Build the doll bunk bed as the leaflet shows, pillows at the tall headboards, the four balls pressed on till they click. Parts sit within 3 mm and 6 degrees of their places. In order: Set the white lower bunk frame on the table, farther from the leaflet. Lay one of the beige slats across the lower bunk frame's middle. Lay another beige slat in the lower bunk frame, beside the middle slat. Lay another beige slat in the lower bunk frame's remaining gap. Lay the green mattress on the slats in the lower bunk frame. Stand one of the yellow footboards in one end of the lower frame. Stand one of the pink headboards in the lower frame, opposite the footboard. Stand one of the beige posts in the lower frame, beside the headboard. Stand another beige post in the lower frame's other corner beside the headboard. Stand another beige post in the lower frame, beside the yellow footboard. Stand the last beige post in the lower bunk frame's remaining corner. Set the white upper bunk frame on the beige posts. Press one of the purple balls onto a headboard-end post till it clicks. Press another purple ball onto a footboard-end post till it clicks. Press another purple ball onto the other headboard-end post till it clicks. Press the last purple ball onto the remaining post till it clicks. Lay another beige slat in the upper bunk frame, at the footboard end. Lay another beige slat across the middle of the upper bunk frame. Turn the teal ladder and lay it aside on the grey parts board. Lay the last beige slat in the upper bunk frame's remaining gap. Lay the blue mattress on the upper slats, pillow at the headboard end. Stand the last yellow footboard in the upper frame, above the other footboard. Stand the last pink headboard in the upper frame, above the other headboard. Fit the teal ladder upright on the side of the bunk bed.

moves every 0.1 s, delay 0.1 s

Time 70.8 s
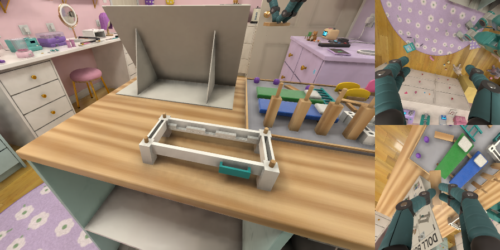C536 R564504384500600502545502411005t500488646i512510647m488510647e603442319 L398489192500600500600500493113t500566645i512436647m488436647e417438121 E454535

R468487452502484503500
R467491450501483503500
R466495450500484503500
R466497449500483503500
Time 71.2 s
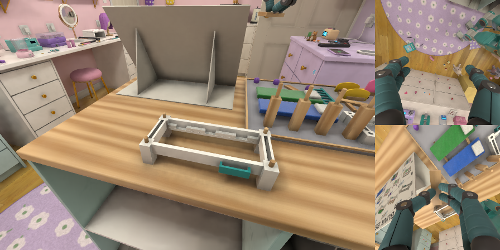C536 R550498364495600505564507423005t500488646i512510647m488510647e610440312 L398489192500600500600500493113t500566645i512436647m488436647e417438121 E454535

R465499449500483504500
R466503450500483504500
R466507450500483504500
R467512452499484503500
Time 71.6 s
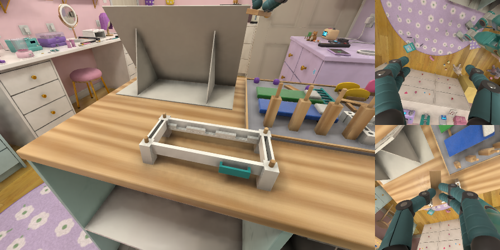C536 R535498342489599504580511441005t500488646i512510647m488510647e610439311 L398489192500600500600500493113t500566645i512436647m488436647e417438121 E454535

R467518452499484503500
R469527456499485503500
R473536461499486503500e478503518
R480547471499489503500e477505518
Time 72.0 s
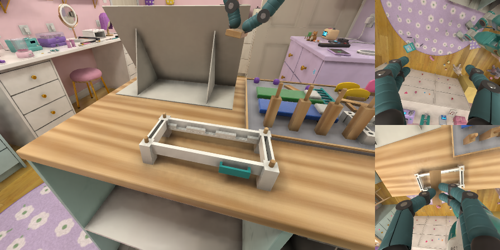C536 R521505322484599501591515462005t500488646i512510647m488510647e604440317 L398489192500600500600500493113t500566645i512436647m488436647e417438121 E454535

R486554482500492503500e478508517
R494560491499495501500
R498558497
R500546500
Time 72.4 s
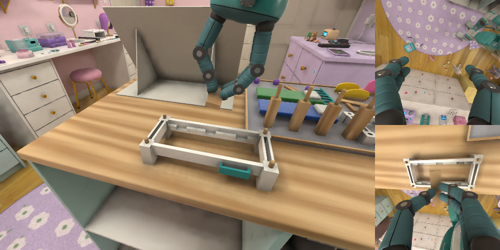C536 R514528313482598497595517474005t500488646i512510647m488510647e594444325 L398490192500600500600500493113t500566645i512436647m488436647e417439121 E454535

R501532500
R501516501
hold
hold
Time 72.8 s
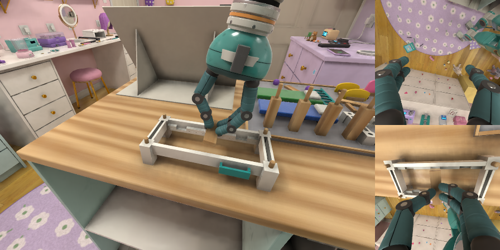C536 R514543313482598497595517475005t500488646i512510647m488510647e589450329 L398489192500600500600500493113t500566645i512436647m488436647e417439121 E454535

hold
R498506501502500502500
R496511502503501503500
R498509503
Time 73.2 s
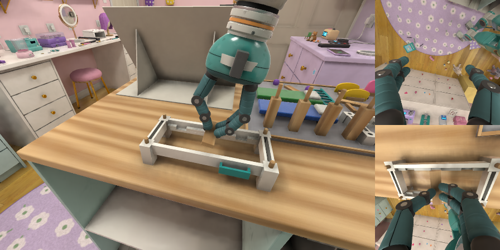C536 R514545313480598499595519475005t500488646i512510647m488510647e589451329 L398489192500600500600500493113t500566645i512436647m488436647e417439121 E454535

R499504503501500501500
R500505500504501499500
R500507498507501498500
R499507499505501499500
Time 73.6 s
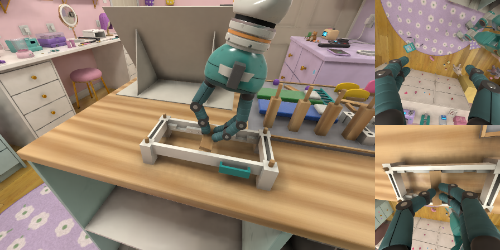C536 R513548314480598503594520474005t500488646i512510647m488510647e588453330 L398489192500600500600500493113t500566645i512436647m488436647e417439121 E454535

R499505500
R501503500
R501502500500500499500
R499502500499500494500
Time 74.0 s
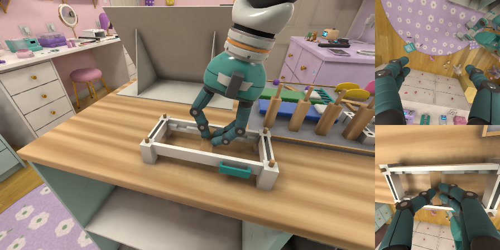C536 R513550313480598506594521474005t500488646i512510647m488510647e586455331 L398489192500600500600500493113t500566645i512436647m488436647e417439121 E454535

R497502501497500489500e477500508
R496503501496500487500
R496503501497500488500
R498502500498500492500
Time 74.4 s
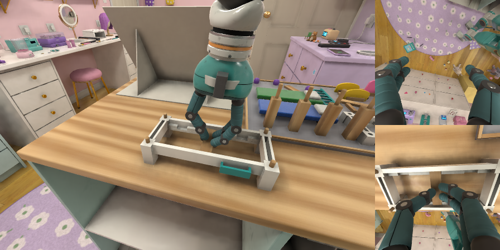C536 R513551314496600502596505474005t500488646i512510647m488510647e578455334 L398490192500600500600500493113t500566645i512436647m488436647e417439121 E454535

hold
hold
Rm500491496
Rt500509496i500494497m500494497
Rt500502499i500500499m500500499
